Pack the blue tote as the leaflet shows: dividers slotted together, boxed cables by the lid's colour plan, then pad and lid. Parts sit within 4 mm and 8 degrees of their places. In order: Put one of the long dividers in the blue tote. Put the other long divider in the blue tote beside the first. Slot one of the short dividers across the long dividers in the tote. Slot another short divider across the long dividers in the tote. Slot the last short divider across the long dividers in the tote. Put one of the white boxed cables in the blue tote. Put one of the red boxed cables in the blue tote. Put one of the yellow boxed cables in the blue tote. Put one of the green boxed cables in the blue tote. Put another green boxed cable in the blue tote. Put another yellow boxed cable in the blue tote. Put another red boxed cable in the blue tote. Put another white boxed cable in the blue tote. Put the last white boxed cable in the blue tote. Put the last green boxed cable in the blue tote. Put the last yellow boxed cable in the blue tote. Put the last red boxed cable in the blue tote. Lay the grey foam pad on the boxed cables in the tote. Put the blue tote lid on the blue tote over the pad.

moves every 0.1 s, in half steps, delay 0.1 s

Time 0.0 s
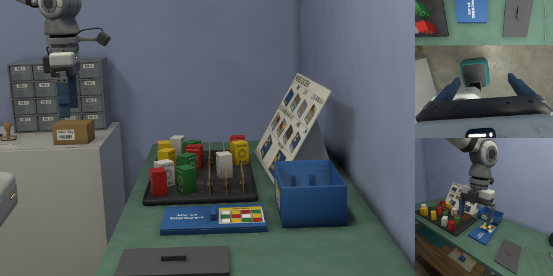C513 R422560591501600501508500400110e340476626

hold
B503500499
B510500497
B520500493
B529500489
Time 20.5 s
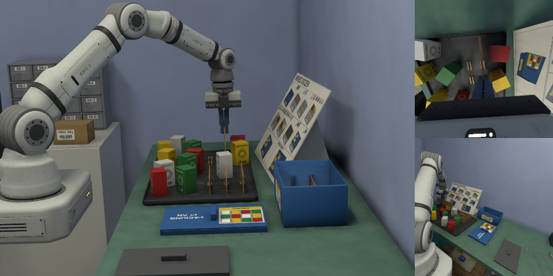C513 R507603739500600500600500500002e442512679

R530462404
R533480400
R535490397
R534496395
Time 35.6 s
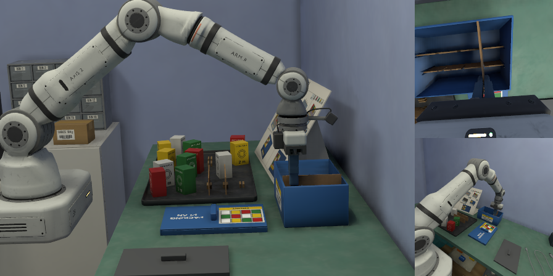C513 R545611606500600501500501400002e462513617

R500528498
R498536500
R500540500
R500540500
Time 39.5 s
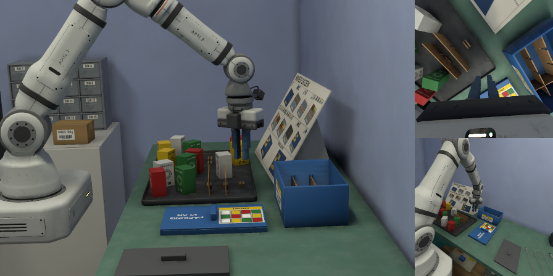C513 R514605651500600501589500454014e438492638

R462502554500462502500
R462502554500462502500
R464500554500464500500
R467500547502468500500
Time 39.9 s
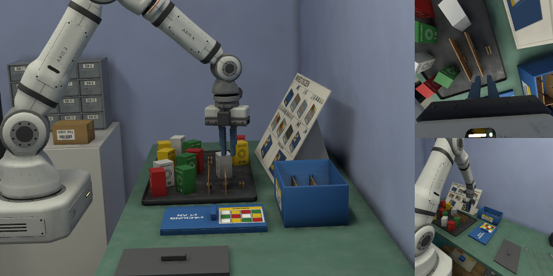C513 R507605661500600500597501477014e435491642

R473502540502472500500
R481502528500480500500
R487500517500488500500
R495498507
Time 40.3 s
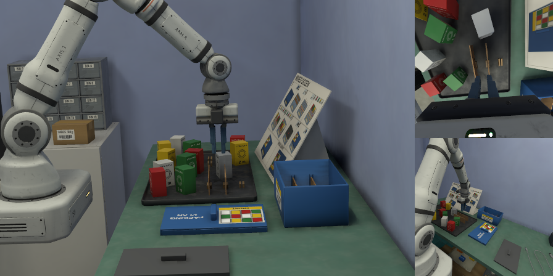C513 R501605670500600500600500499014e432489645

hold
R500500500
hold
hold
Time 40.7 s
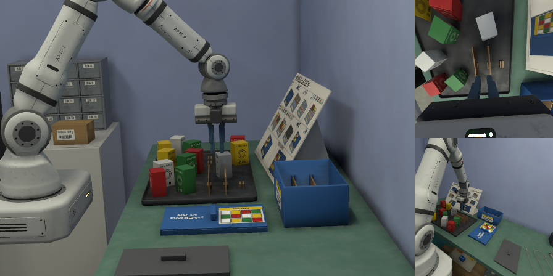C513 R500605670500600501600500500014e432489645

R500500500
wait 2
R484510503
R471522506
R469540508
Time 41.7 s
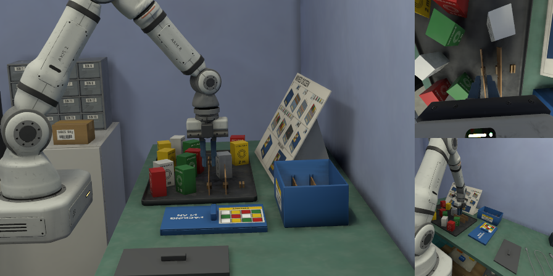C513 R494618672500600501600500499014e436493649

R500530500500500500486
R500514498
hold
R500502500
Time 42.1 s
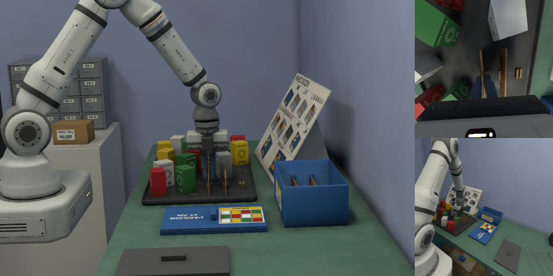C513 R494624672500600501600500499005e438494649

hold
hold
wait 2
R500482500
R500458500
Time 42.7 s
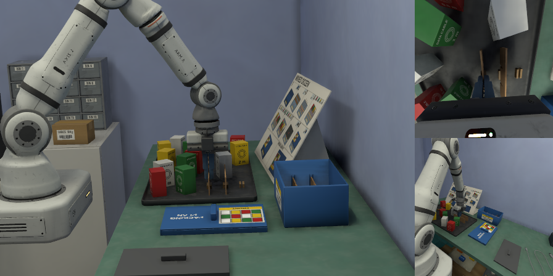C513 R494624672500600501600500499002e439495649

R502424498
R505404495500504500500
R521408482500516500500
R538426468500530502500
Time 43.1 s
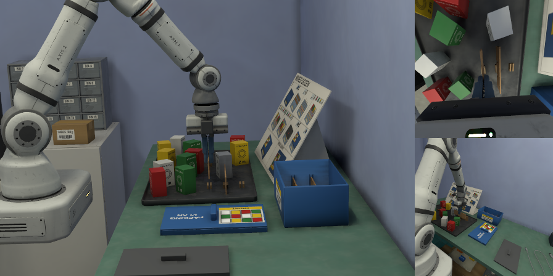C513 R495610671500600501600500498002e430489646

R549452460500536502500
R550470455498538500500
R550482455498538500500
R551488457500538500500
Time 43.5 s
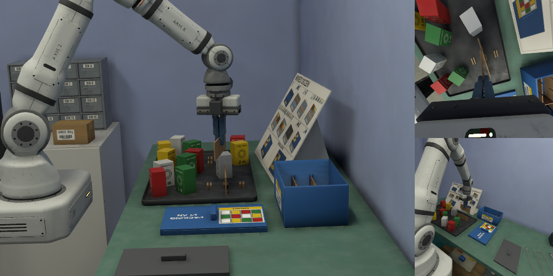C513 R505597662500600501596501471002e431489641

R551492457500538500500
R550496455500538498500
R550498455500538498500
R550500455500538500500
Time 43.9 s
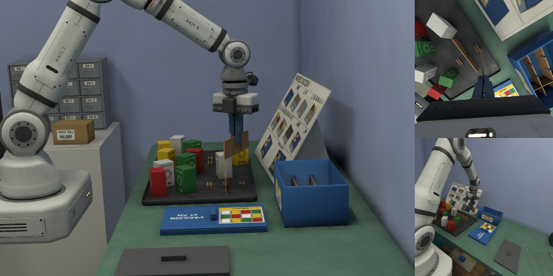C513 R516596653500600501583501445002e438492637

R551500457500538500500
R551500457498538500500
R551498457498538500500
R550500455500538498500
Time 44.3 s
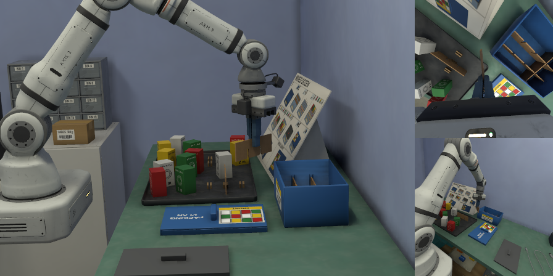C513 R526596645499600501567501426002e444496635

R550500455500538498500
R548500456500538500500
R551500457500538500500
R551500457500538498500
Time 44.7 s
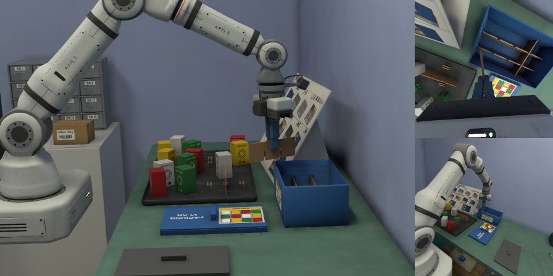C513 R537596635499600501543501410002e451502631

R548500456500538498500
R548500456500536500500
R544500463500532500500
R537500468500528500500
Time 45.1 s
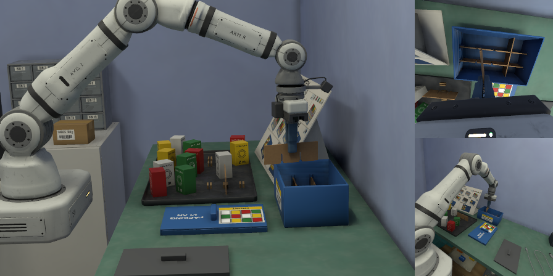C513 R549596625500600501513501401002e461512626

R524498479500520500500
R516498487500512498500
R507500495
hold
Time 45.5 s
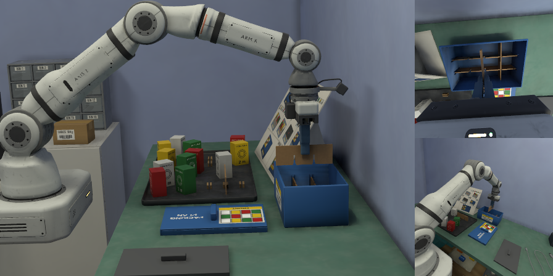C513 R554596621500600501501501400002e463515624

hold
hold
hold
R505506497500500508500
R509514496499500515500
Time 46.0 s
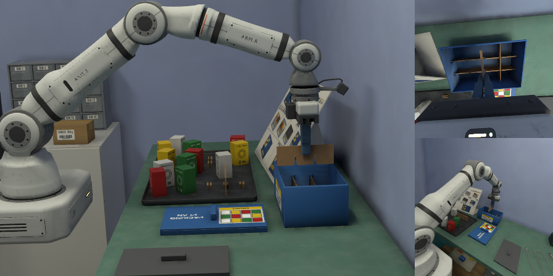C513 R554596621501600501501501400002e464515624

R510522498500500512500
R506518501500500508500
R506510501
R510510500
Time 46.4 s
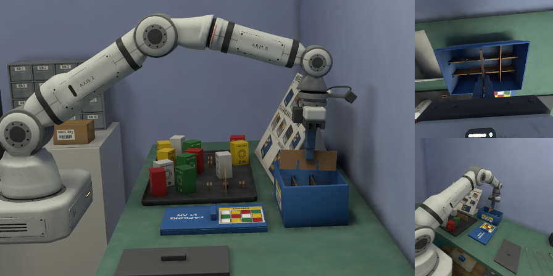C513 R556599620492600501500501400002e469523624

R506516499501500496500
R502524500500500492500
R498538500500500488500
R496548501500500488500
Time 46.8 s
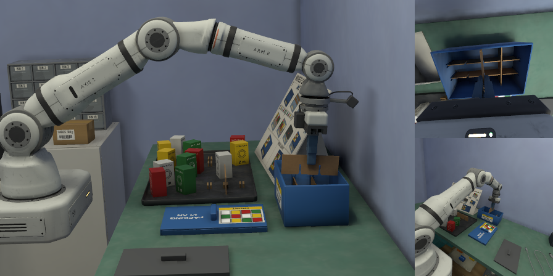C513 R557603620494600501500501400002e470524624

R496534501500500492500
R500512500
hold
hold
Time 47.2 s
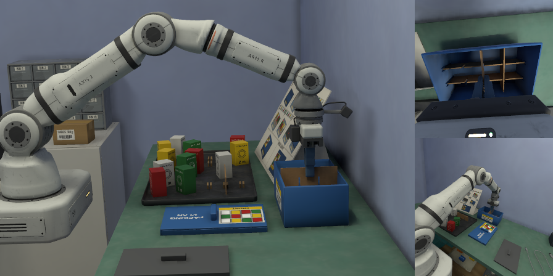C513 R556609620500600501500501400002e468522624

hold
R500506500
R500514500
R500522502
R500530502
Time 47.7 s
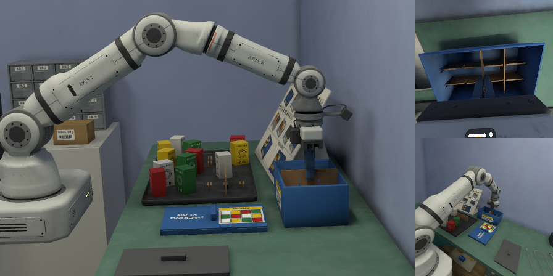C513 R556611620500600501500501400002e468522624

R500538500
R500540500
R500538500
R500534500
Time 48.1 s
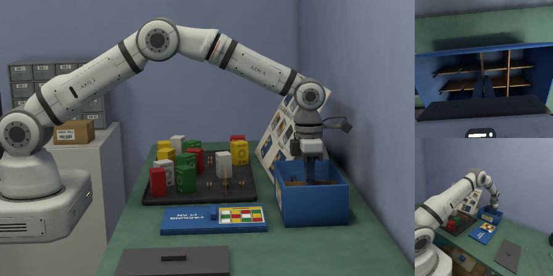C513 R556619621500600501500501400002e470525624

R500524500
R500516500
hold
hold
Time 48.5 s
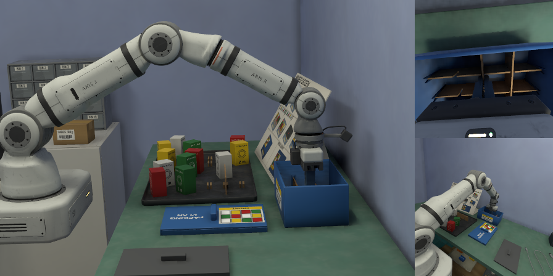C513 R556624621500600501500501400002e472527624

R500504500500500500514
R500504500500500500512
hold
hold
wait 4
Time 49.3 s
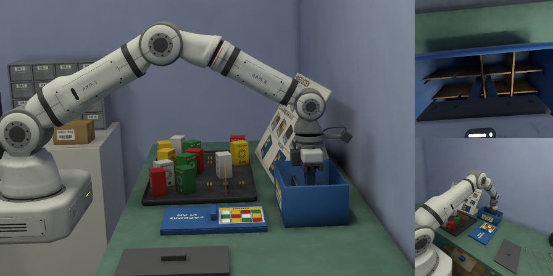C513 R556625621500600501500501400014e472527624

hold
hold
R500480500
R498456500
R496428503500496500500
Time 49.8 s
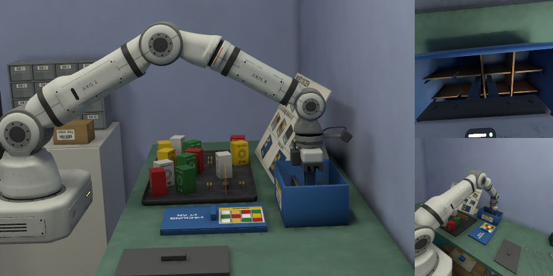C513 R556623621500600501500501400014e471527624

R492414510500492500500
R480428522500480500500
R468456535500468500500
R463478542500464500500
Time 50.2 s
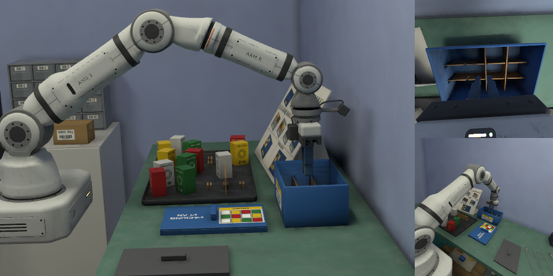C513 R553607624500600501511501401014e464516626

R464488544500462500500
R463492542500462500500
R462494542500462502500
R462496542500462502500
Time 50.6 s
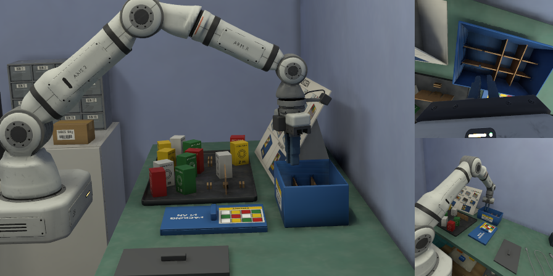C513 R546604632501600501535500406014e460510630

R463498542500462500500
R463500542500464500500
R463500542500464500500
R463500542500462500500
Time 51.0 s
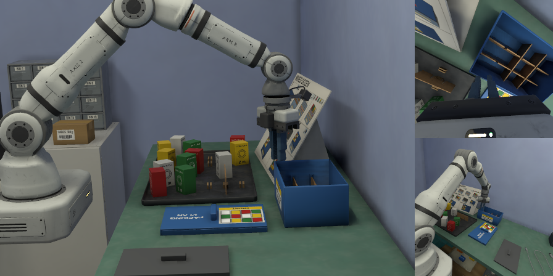C513 R537604642500600501562500422014e453504635

R462502542500462500500
R463502542500462500500
R463502542500464502500
R463500542500464502500
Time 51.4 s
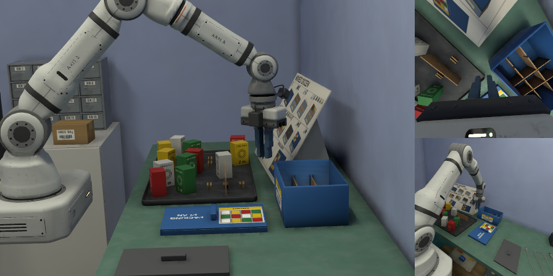C513 R530604650501600500580500440014e450501638

R463500542500462500500
R463500542500462500500
R462502542500462500500
R463502540500464500500
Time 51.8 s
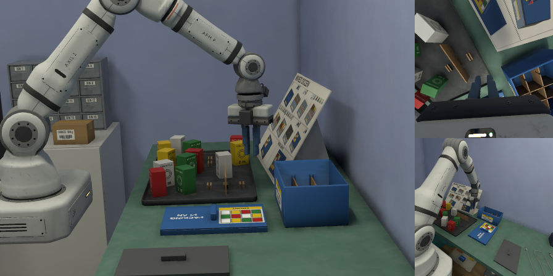C513 R521605660500600500595500468014e444497643

R463500540500464500500
R469500537500468500500
R473502530500474500500
R482502520500482502500
